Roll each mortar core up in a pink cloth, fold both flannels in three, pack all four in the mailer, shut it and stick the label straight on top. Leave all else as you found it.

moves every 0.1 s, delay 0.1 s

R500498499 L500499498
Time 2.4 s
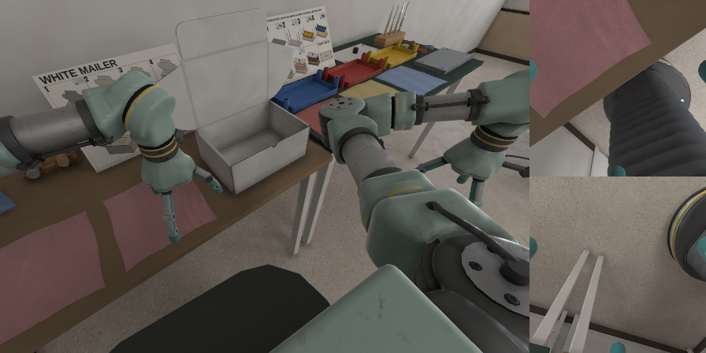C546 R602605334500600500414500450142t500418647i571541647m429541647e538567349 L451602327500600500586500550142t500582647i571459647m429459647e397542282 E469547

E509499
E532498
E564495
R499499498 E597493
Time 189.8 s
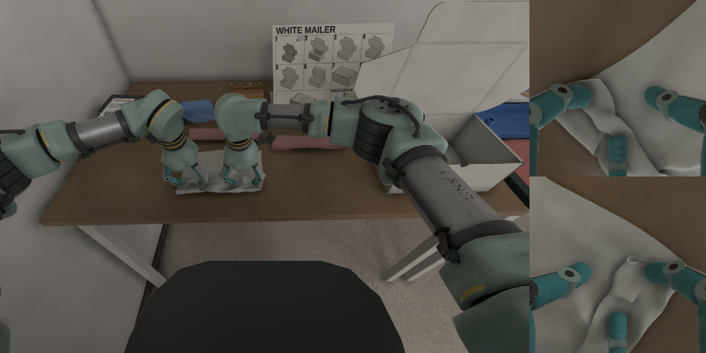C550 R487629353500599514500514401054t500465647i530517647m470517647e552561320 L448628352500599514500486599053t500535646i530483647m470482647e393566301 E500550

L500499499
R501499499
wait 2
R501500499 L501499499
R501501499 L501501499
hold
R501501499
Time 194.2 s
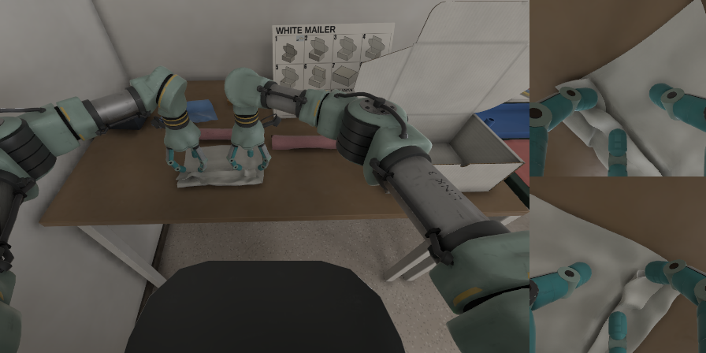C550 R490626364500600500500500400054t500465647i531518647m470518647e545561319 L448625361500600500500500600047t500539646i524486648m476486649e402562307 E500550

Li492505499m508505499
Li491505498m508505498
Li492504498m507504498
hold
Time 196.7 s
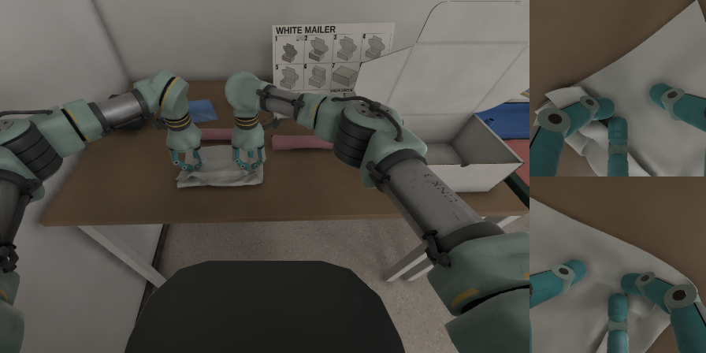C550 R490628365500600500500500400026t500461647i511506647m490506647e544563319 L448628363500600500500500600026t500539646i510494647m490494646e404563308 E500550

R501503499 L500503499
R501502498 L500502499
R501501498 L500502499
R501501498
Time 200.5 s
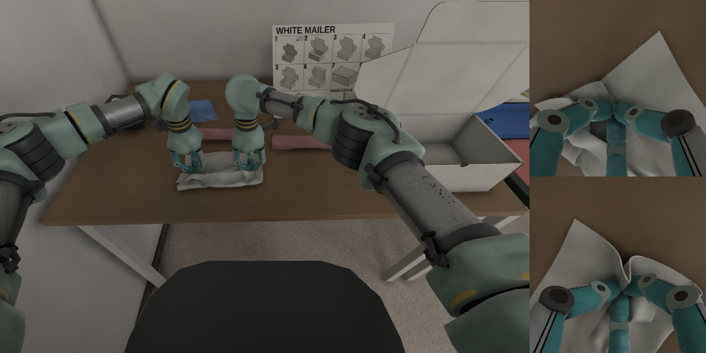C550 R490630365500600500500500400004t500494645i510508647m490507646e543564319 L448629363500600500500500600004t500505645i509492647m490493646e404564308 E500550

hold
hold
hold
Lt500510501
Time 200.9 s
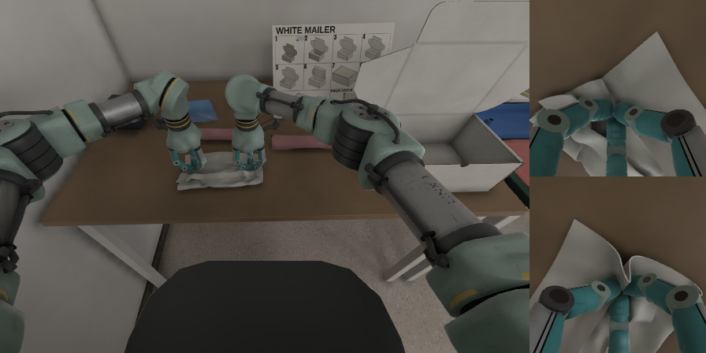C550 R490630365500600500500500400004t500494645i510508647m490507647e543564319 L448628363500600500500500600004t500505645i509492647m490493646e404564308 E500550

Lt500507499
Lt500508499m500501500
Lt500510500
Lt500513502
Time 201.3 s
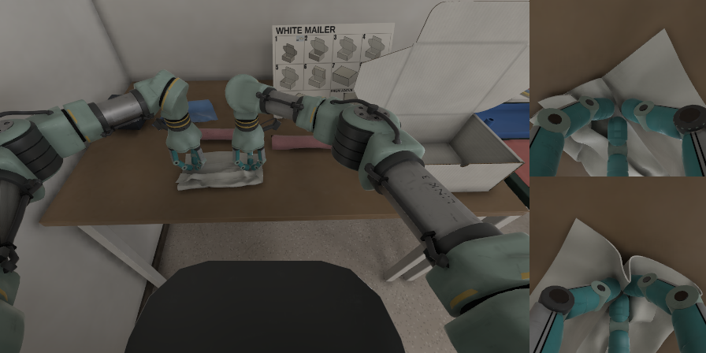C550 R490630365500600500500500400004t500494645i510508647m490507647e543564319 L448628363500600500500500600009t500514644i510494647m490494646e404563308 E500550

Lt500514502
Lt500514502
Lt500514501
hold
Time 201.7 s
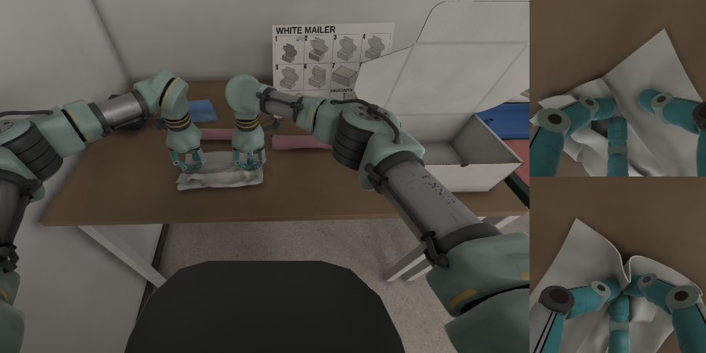C550 R490630365500600500500500400004t500494645i510508647m490507647e543564319 L448628363500600500500500600021t500532647i510494647m490494646e404563308 E500550

hold
Lt500502500
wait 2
L501499497
L501499496
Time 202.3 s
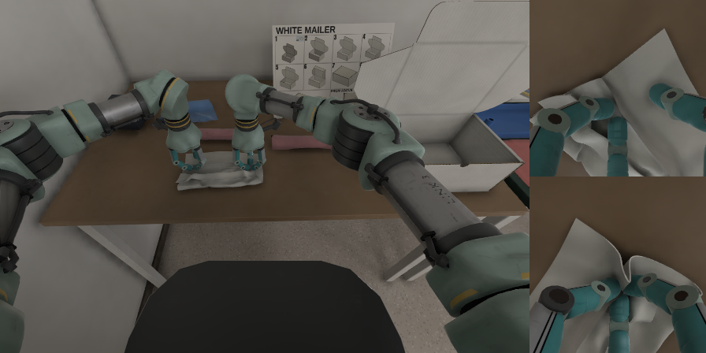C550 R490630365500600500500500400004t500494645i510508647m490507647e543564319 L448628363500600500500500600026t500539647i510494647m490494646e404563308 E500550

L501499494
L501499493
L501501494
L501502496
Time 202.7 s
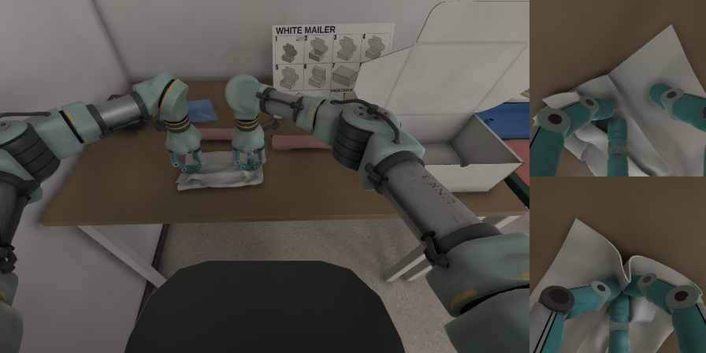C550 R490630365500600500500500400004t500494645i510508647m490507647e543564319 L448628362500600500500500600026t500539647i510494647m490494646e403564308 E500550

L501503498
L501503499
L501502499
L501501499
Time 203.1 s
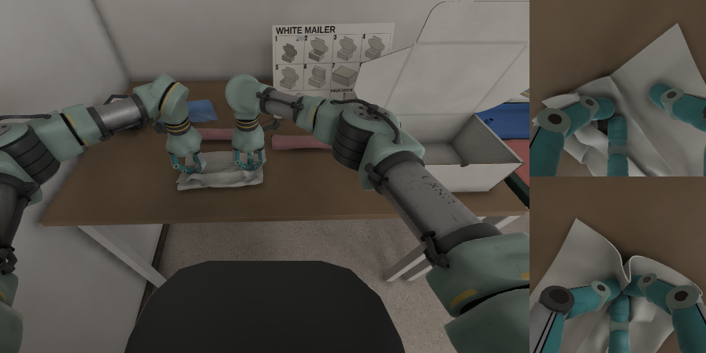C550 R490630365500600500500500400004t500494645i510508647m490507647e543564319 L448630361500600500499500600026t500539647i510494647m490494646e402565307 E500550

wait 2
Lt500490501
Lt500492503
Lt500491502
Lt500489500
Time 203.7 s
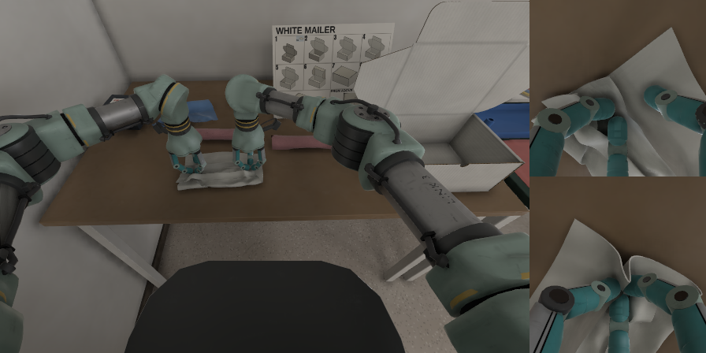C550 R490630365500600500500500400004t500494645i510508647m490507647e543564319 L448630362500600501500499600022t500533648i510494646m490494646e402565308 E500550

Lt500486498
Lt500486498
Lt500486497
L501501498t500487497
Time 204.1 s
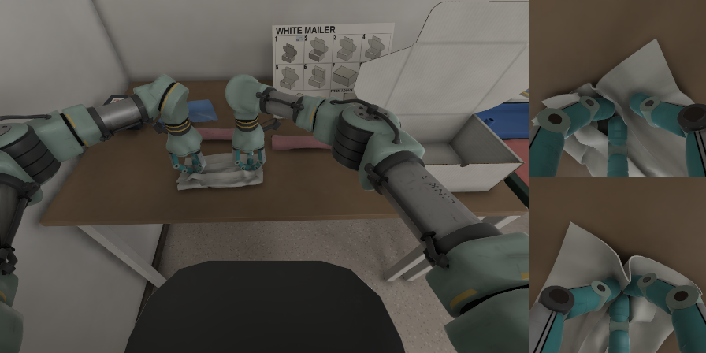C550 R490630365500600500500500400004t500494645i510508647m490507646e543564319 L448630362500600501500499600012t500519647i510494647m490494646e402565307 E500550

Lt500487496
hold
hold
hold
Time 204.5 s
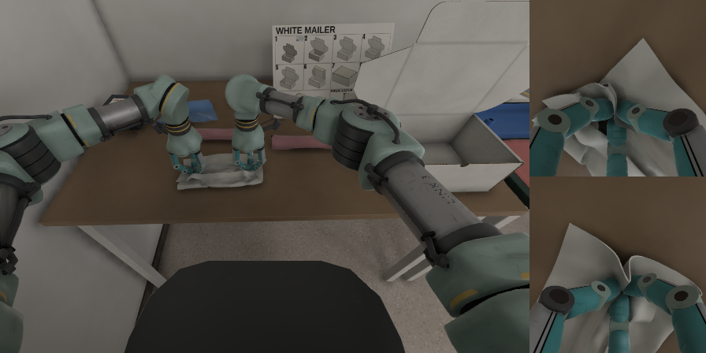C550 R490630365500600500500500400004t500494645i510508647m490507647e543564319 L448630361500600500500500600005t500507645i509493646m490493646e402565307 E500550

R501496497 L501495498t500494497
R502490495 L501489498
R502481492 L500480498
R502473491 L500472498
R502469489 L500468498
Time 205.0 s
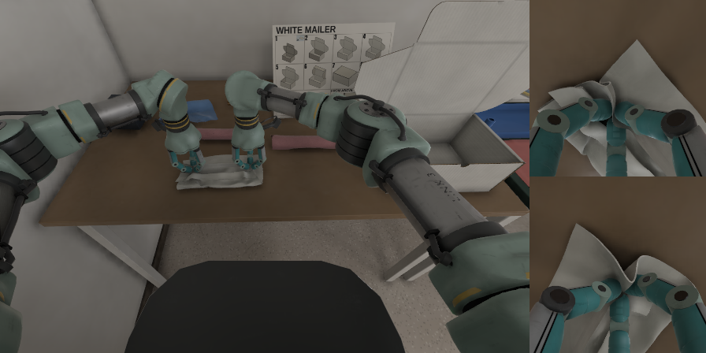C551 R491626363501600500500500400004t500495645i510507647m490508647e545562319 L448626361500600500500500600005t500506645i509492647m489492647e402563307 E500550

R502468489 L501468497
R503469490 L501468497
R503469490e506479501 L501469495
R502469489501500500500e507478501 L501469493501500500500
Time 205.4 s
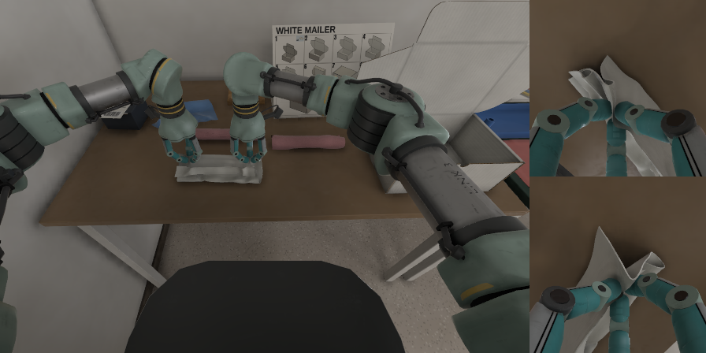C550 R491616360500600501500501400004t500495645i510507647m490508647e549555320 L448615360500600500500500600005t500506645i509492647m489492647e401556307 E500550

R503469489502500500500e508477500 L502469491502500500500
R503470489503500500500 L503469489503500501500
R503470489503500500500 L503470488503500501500
R504468490503500500500 L503468489503500500500
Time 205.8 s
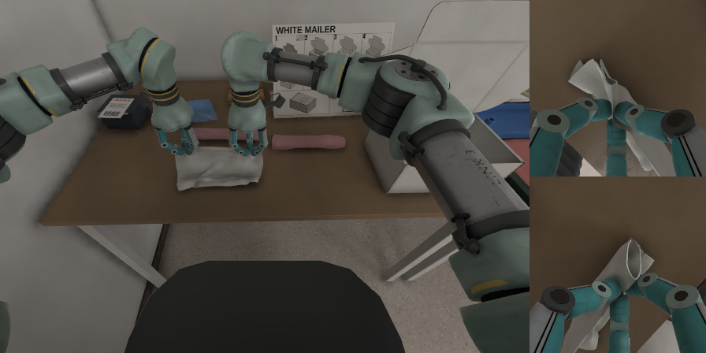C550 R491605357500600503500503400004t500495645i510508647m490508647e552547320 L449605358500600503500497600005t500506645i509492647m489492647e399550306 E500550

R505469491503500500500 L504469490503500500500
R506469492503500500500 L506469491503500500500
R508470494503500500500 L508469493503500500500
R511470495503500500500 L511470494503500500500
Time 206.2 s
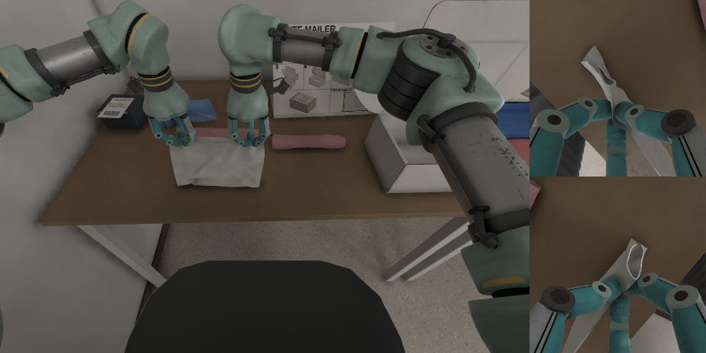C550 R493594355500600507500507400004t500495645i510508647m490508647e556539319 L450594355500600507500493600005t500506645i509492647m489492647e397544305 E500550

R514471495503500500500 L514471494503500500500
R517473495 L518473494503500500500
R520474495502500500500 L520474494503500500500
R521476495502500500500 L521476495
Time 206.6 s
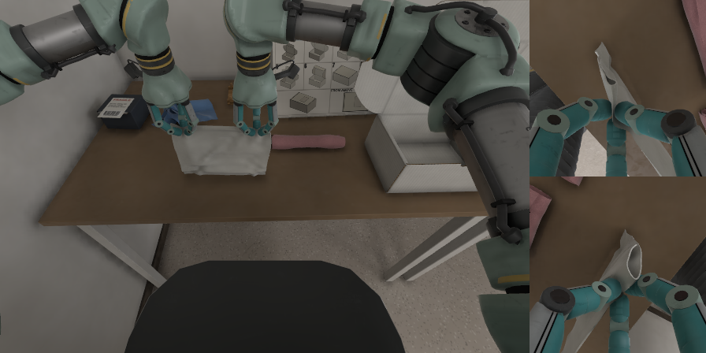C550 R497585353500599511500511401004t500495645i510508647m490508647e561532318 L455584353500599511500489599005t500506645i509492647m489492647e399538305 E500550

R522477495503500500500 L521477496502500500500
R519481496 L519481497502500500500
R515485496 L515485497502500500500
R510491498 L509491498
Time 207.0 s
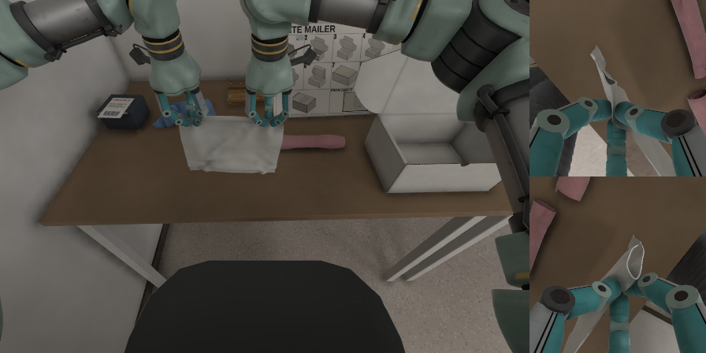C550 R504577352500599514500514401004t500495645i510508647m490508647e568526316 L461577352500599513499487599005t500506645i509492647m489492647e403534307 E500550

R505496498500500500500 L504495498
hold
hold
hold
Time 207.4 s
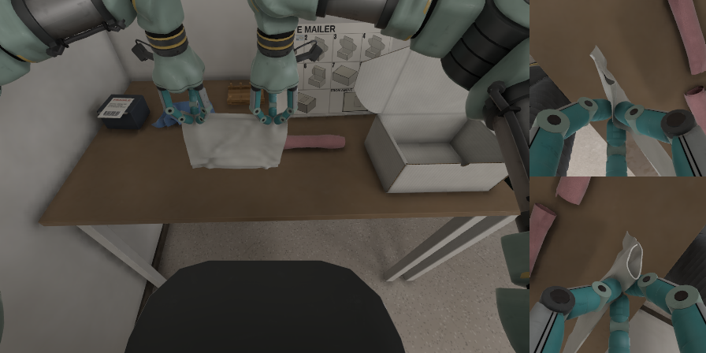C550 R506576352500599514500514401004t500495645i510508647m490508647e570525315 L463576352500599514500486599005t500506645i509492647m489492647e404532308 E500550

hold
hold
hold
hold
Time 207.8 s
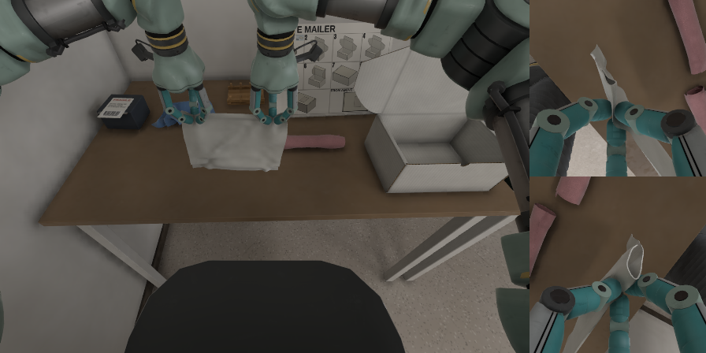C550 R506576352500599514500514401004t500495645i510508647m490508647e570525315 L463576352500599514500486599005t500506645i509492647m489492647e404532308 E500550

hold
hold
hold
hold
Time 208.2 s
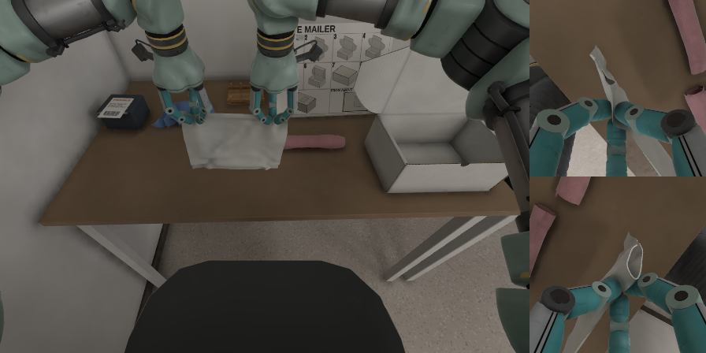C550 R506576352500599514500514401004t500495645i510508647m490508647e570525315 L463576352500599514500486599005t500506645i509492647m489492647e404532307 E500550

hold
hold
R506498500 L506499500
R512499501 L512499501
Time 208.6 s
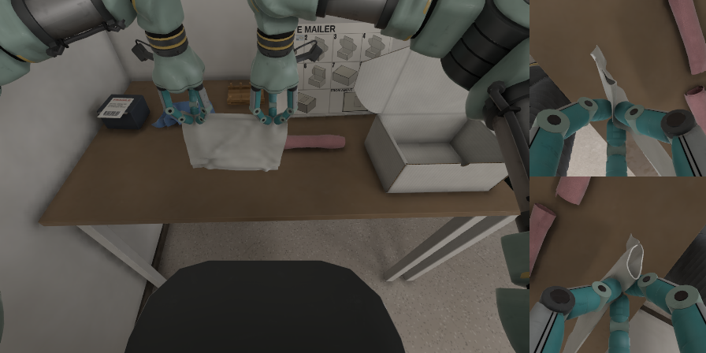C550 R506576352500599514500514401004t500495645i510508647m490508647e570525315 L463576352500599514500486599005t500506645i509492647m489492647e404532308 E500550

R521499502499500500500 L521499503499500500500
R527500503 L527500503498500501500
R531500504498500500500 L531500504
R531501504498500500500 L531501504498500500500
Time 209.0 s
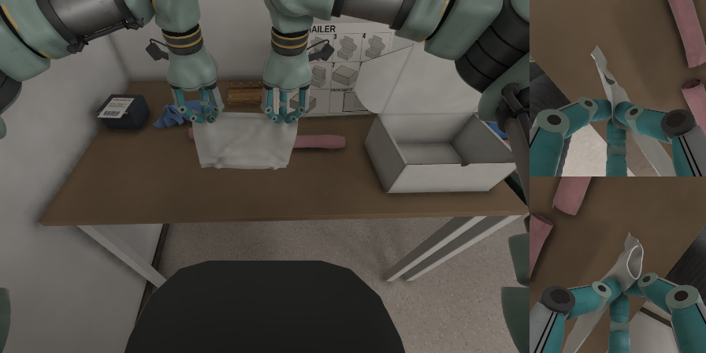C550 R513576353500599513500513401004t500495645i510508647m490508647e575526315 L470576353500599512500488599005t500506645i509492647m489492647e410532310 E500550

R531501504 L531501504
R530501504498500500500 L530502504498500500500
R530502504 L530501504e531505511
R530502504498500500500 L530502504499500500500
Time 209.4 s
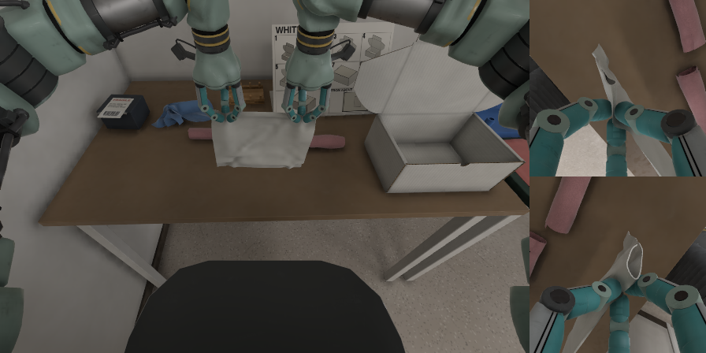C550 R523577355500599510500510401004t500495645i510508647m490508647e582527313 L481577355500600510500490600005t500506645i509492647m489492647e420532314 E500550

R529502504 L528502503
R526502503499500500500 L525502503499500500500
R523502503 L523502503
R522501503 L522502503
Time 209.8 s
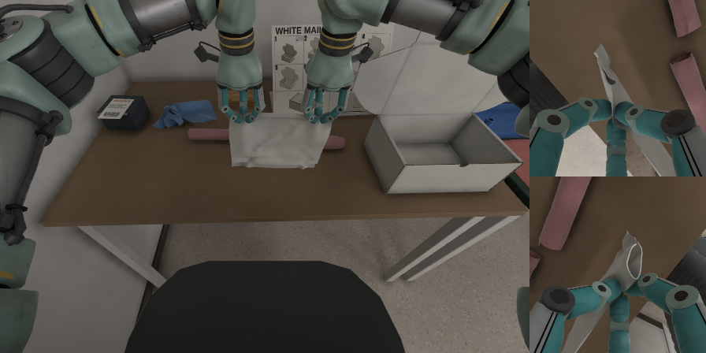C550 R533579357500600509500509400004t500495645i510508647m490508647e589530311 L490579357499600508500492600005t500506645i509492647m489492647e429533317 E500550

R521502503499500500500 L521502502
R521502502 L521502502
R521502502 L521502502499500499500
R522502502 L521502503
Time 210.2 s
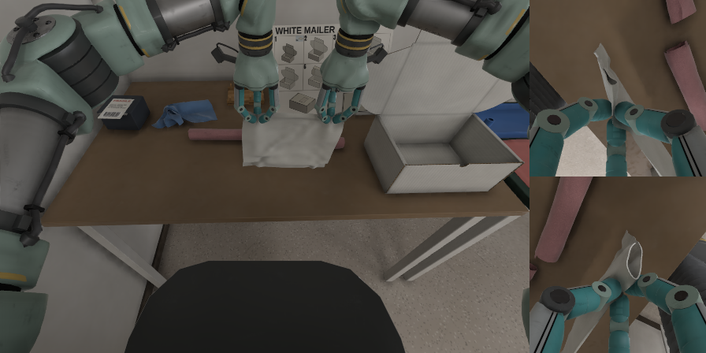C550 R541580358500600508500508400004t500495645i510508647m490508647e594532309 L498580358499600508500492600005t500506645i509492647m489492647e437533318 E500550

R521503503 L521503503
R521504503 L521504502
R520505502499500499500 L520505502500500500500
R520505502 L519506502499500500500
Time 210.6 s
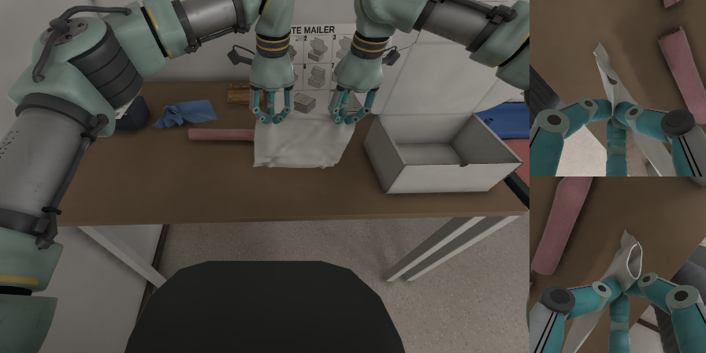C550 R549582359500600508500508400004t500495645i510508647m490508647e599534307 L506582359500600507500493600005t500505645i509492647m489492647e445534319 E500550

R515508501498500500500 L514508501498500500500
R510510500497500500500 L510510500497500500500
R505510498496500500500 L504510498497500500500
R501509496496500500500 L501510496496500500500
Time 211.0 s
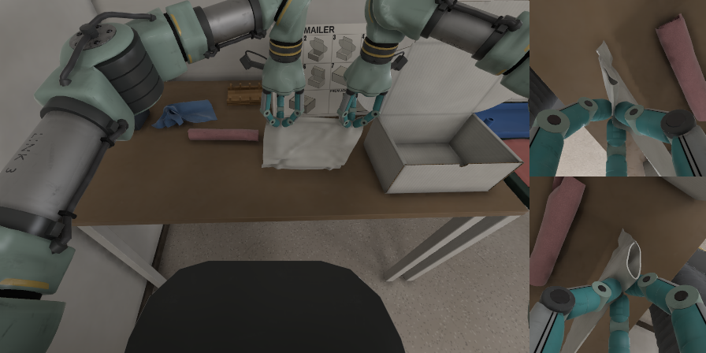C550 R554585360500600504500504400004t500495645i510508647m490508647e601537306 L511585360500600504500496600005t500505645i509492647m489492647e452536319 E500550

R499508494497500500500 L499509493
R499508492 L498508491498500500500
R499507489 L498507489
R499506487499500500500 L499505487
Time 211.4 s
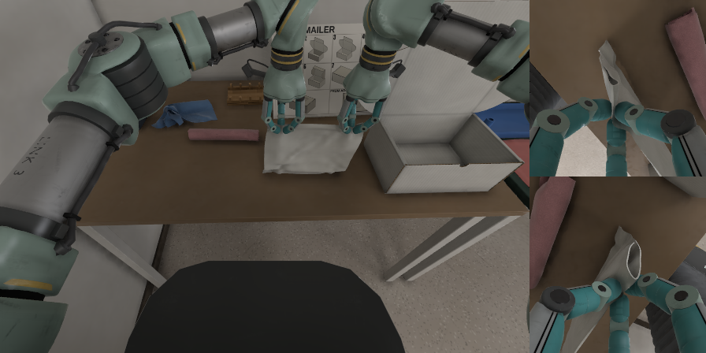C550 R554589358500600501500501400004t500495645i510508647m490508647e602538306 L511589358499600501500499600005t500505645i509492647m489492647e453538319 E500550

R499505486 L499505486
R499504486 L499504486
R499504486 L499505486
R500505486 L499506486
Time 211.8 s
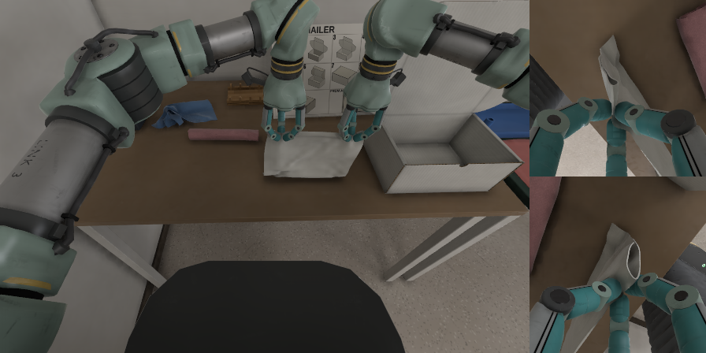C550 R554591354500600500500500400004t500495645i510508647m490508647e604540305 L511591354499600501500499600005t500505645i509492647m489492647e450540320 E500550

R499506485 L498507485
R499508485 L498508485
R499508485 L499508485
R499509485 L499508485
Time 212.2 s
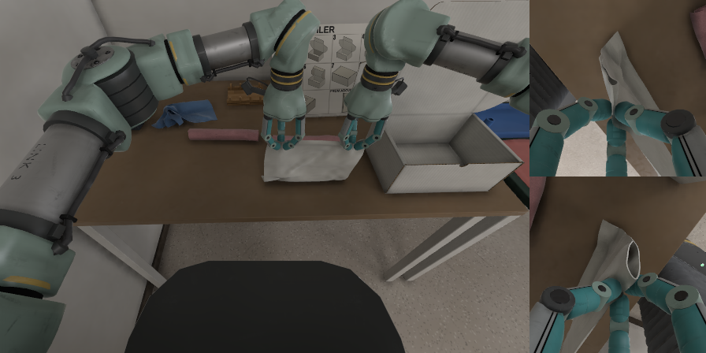C550 R554594349500600500500500400004t500495645i510508647m490508647e607541303 L511594349499600501500499600005t500506645i510492647m489492647e448542320 E500550

R499509486 L499509486
R499509486 L499510486
R499509486 L499510486e498516501
R499509486 L499509486e496515500
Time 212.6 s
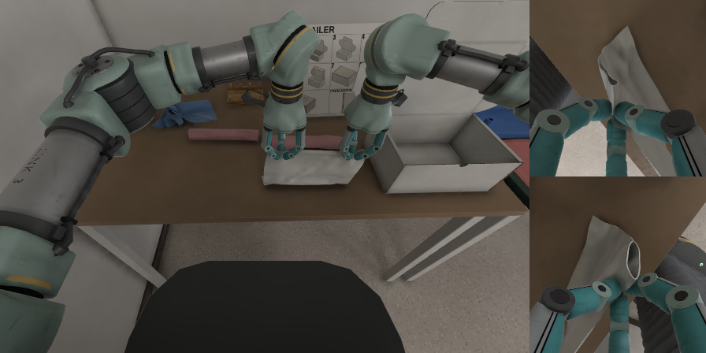C550 R554598344500600500500500400004t500495645i510508647m490508647e610543302 L511598345499600501500499600005t500505645i509492647m489492647e446546320 E500550

R499510486 L499510486
R500511486 L499511487
R500509487 L499510487
R499510487 L499510487
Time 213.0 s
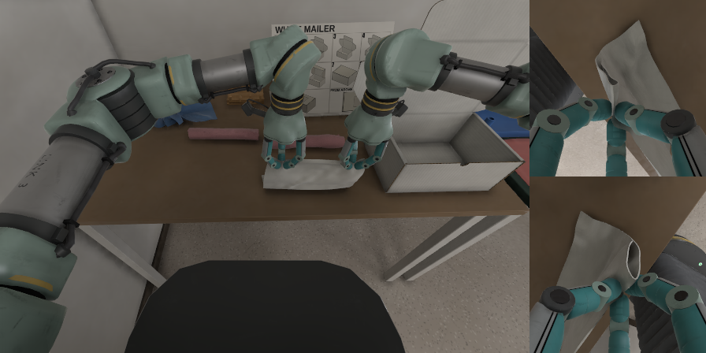C550 R555603344500600500500500400004t500495645i510508647m490508647e612546305 L512602345500600501500499600005t500505645i509492647m489492647e445551325 E500550

R499511488 L498511487
R499511488 L498511487
R499511488 L499512488
R499510488 L499511488
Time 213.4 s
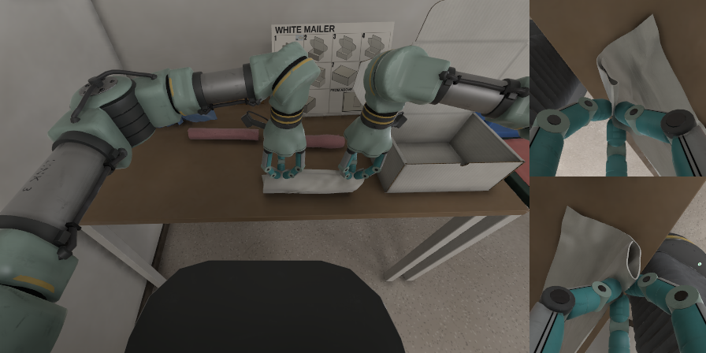C550 R554605336500600500500500400004t500495645i510508647m490508647e614547299 L511605336499600501500499600005t500506645i510492647m489492647e443553320 E500550

R499509489 L499509490
R499507492 L499507492
R499504495 L499504495
hold
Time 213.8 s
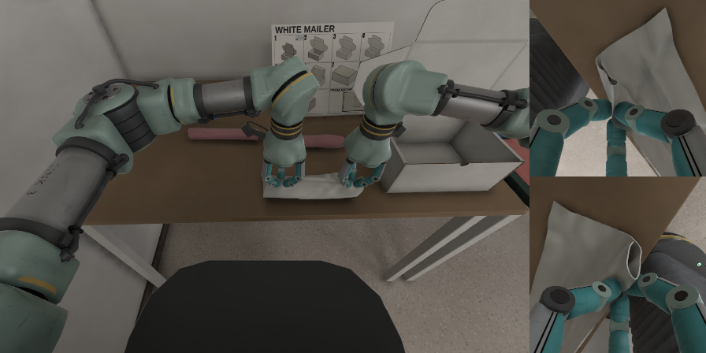C550 R554609333500600500500500400004t500495645i510508647m490508647e615550298 L511609333499600501500499600005t500505645i509492647m489492647e443556320 E500550

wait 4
R499498499
R498498499 L498498499
hold
R498498499
L498499499
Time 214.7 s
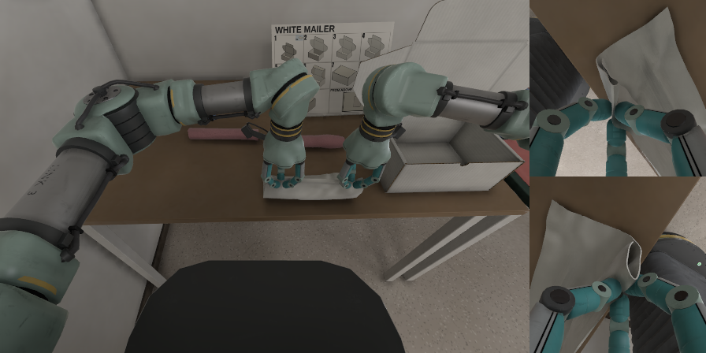C550 R554609333500600500500500400004t500495645i510508647m490508647e615550298 L511609333499600500500500600005t500505645i509492647m489492647e442557320 E500550

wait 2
R498500500 L498501499
R498502502 L498503500
R497505504500499499500 L497505502500499500500
R497507505 L496507504
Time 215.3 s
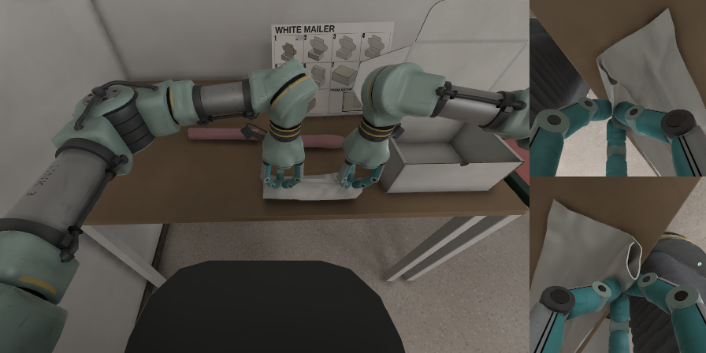C550 R554610333500600500500500400004t500495645i510508647m490508647e615550298 L511610333499600501500499600005t500505645i509492647m489492647e442557320 E500550

R496508506500498500500 L496507505499498500500
R496508507 L496508505
R497507508499499500500 L497507506499499499500
R497506508498499500500 L497507507498499499500
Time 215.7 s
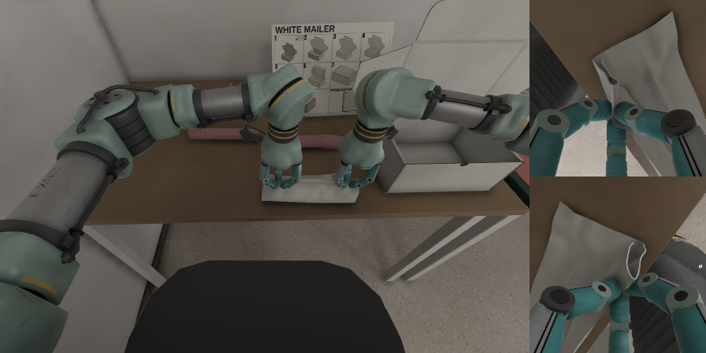C550 R553613335500600500502500400004t500495645i510508647m490508647e613553300 L510612335499600500498500600005t500505645i509492647m489492647e442559320 E500550

R497506509497499500500 L497506507497499500500
R497506509497499500500 L497506507497499500500
R498506509497499500500 L497507507497499500500
R498506509497499500500 L497507508496499500500
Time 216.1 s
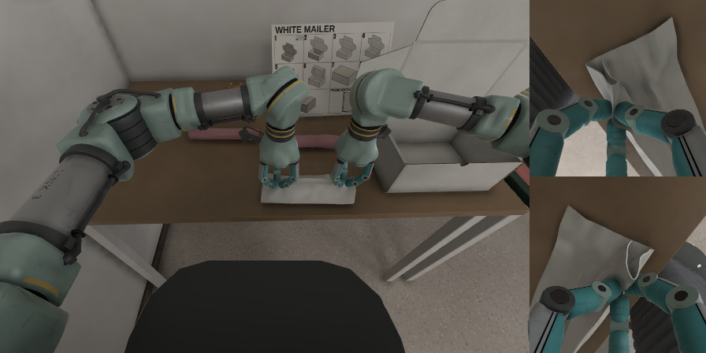C550 R552616339500600496503496400004t500495645i510508647m490508647e610554302 L509615337500600496497504600005t500505645i509492647m489492647e442560320 E500550

R498506509496499500500 L498507508496499500500
R498506509496500500500 L498506508496499500500
R498506509496499500500 L498506508496499500500
R498506509496499500500 L498506508496499500500
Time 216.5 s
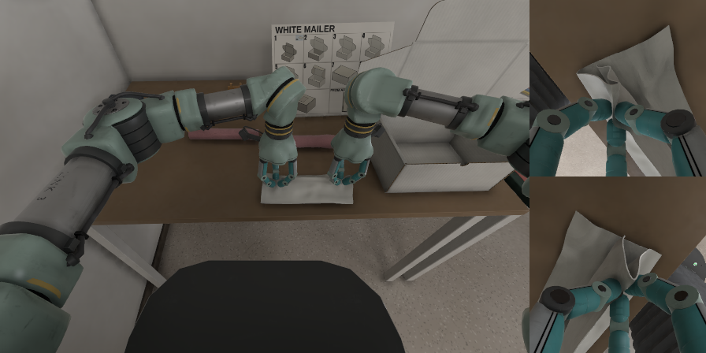C550 R552618342500600492504492400004t500495645i510508647m490508647e607556304 L509618341500600491495509600005t500505645i510492647m489492647e443562320 E500550

R498506509495499500500 L498506508495499500500
R498506509495499500500 L498506508495499500500
R498506509496500500500 L498506508496500500500
R498506509496500500500 L498506507496500500500
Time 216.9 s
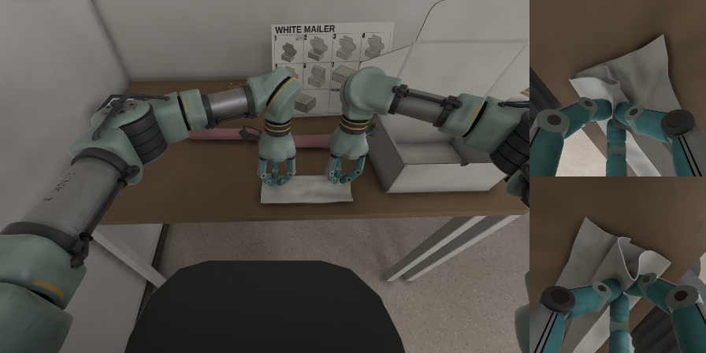C550 R551621346500599486505486401004t500495645i510508647m490508647e603558306 L508621344500599485494515599005t500505645i510492647m489492647e446562320 E500550

R498506509496499500500 L498506508496499500500
R498506509496499499500 L497506508496499500500
R498506509496499499500 L498507508496499500500
R498506509496500500500 L498507508496500500500
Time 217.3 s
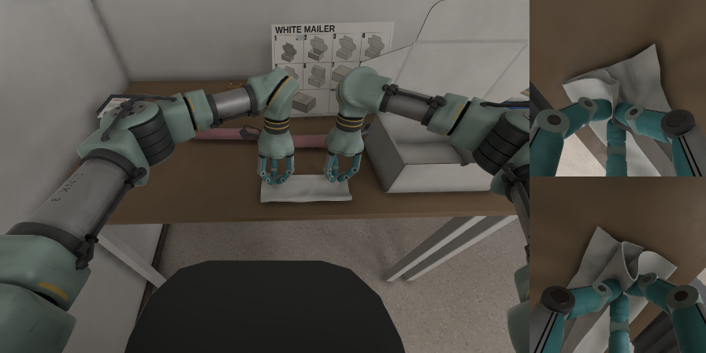C550 R551625354500598480506480402004t500495645i510508647m490508647e599561313 L508625351500598480494520598005t500505645i510492647m489492647e449564324 E500550

R499507509496499500500 L498506508496500500500
R499506509496500500500 L498506508497499500500
R499505507497499500500 L498505506497499500500
R499503505 L498504504
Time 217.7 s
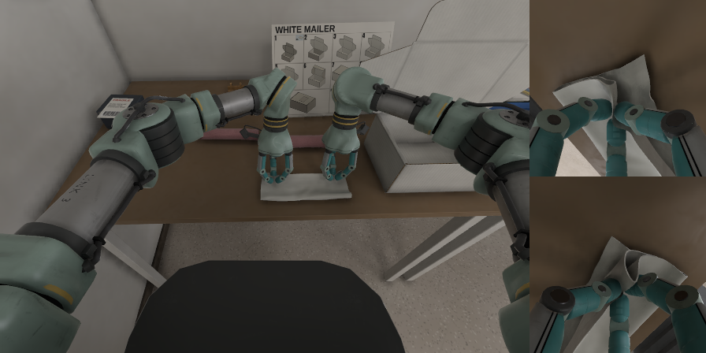C550 R551628357500597475507475403004t500495645i510508647m490508647e593563316 L508628354500597475493525597005t500505645i510492647m489492647e454565324 E500550

R498501502499500500500 L498501502499500500500
R499500501
hold
L499499498
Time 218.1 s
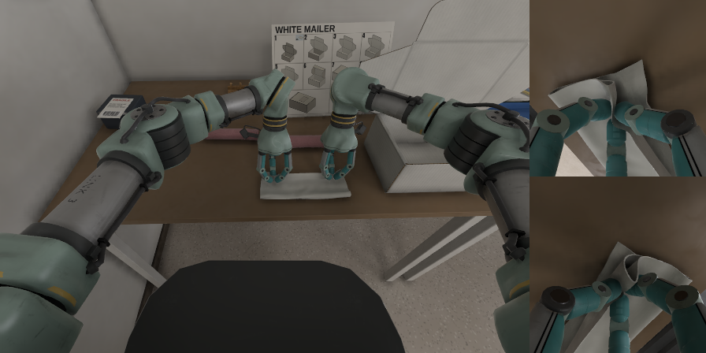C550 R550629359500596473507473404004t500495645i510508647m490508647e591564317 L508629356500596473493527596005t500505645i510492647m489492647e456565324 E500550

hold
Rt500490502i502500500m498499500 Lt500510502i503501500m498501500
Rt500479502i511504499m489504499 L499499499t500521502i512496500m490496500
R499499499t500475501i516507499m483507499 L499499500499500500500t500527501i518493499m484493499
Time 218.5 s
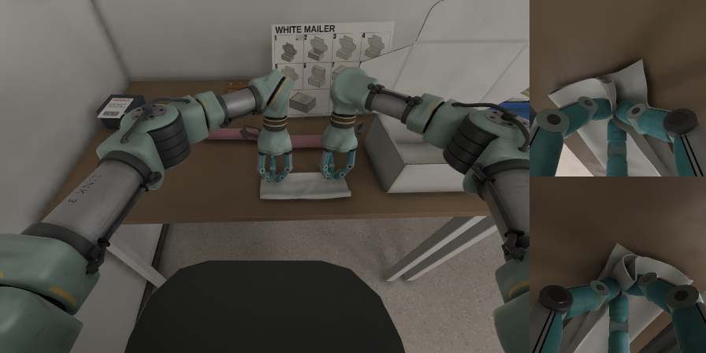C550 R551629359500596473507473404009t500490646i511507647m489507647e590564317 L508629356500596473493527596009t500510646i511493647m488493647e456565324 E500550

R499499500t500485500i512506500m488507500 Lt500515500i512494500m489494500
Rt500495500m494504500 Lt500504500i505497500
R499498500t500498501i501501500 L499499500
R499498500
